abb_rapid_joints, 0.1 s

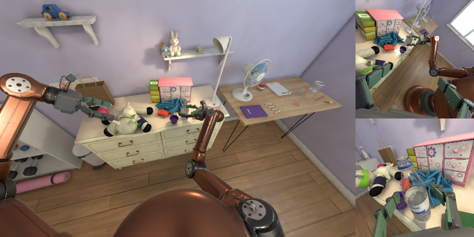R joints 52 -9 40 103 31 -97 130, 769 -206 114, 69 62 -37, 67 -74 0, 97. L joints 78 74 -39 81 -49 87 -30, 592 202 384, 7 -75 -66, -90 -33 28, 138. Torso joints 295. Camera 157 -16 790, 62 -14 -77, -22 -98 0
T_ROB_R: MoveAbsJ [51.5,-8.6,40.2,103.2,30.7,-96.7,130.4], vmax, fine, tool0;
T_ROB_R: g_MoveTo 96.6;
T_ROB_L: MoveAbsJ [78.1,74.4,-39.2,81.1,-49.0,86.9,-29.5], vmax, fine, tool0;
T_ROB_L: g_MoveTo 138.0;
Set_torso [295.3];

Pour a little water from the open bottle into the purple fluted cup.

T_ROB_R: g_MoveTo 102.0;
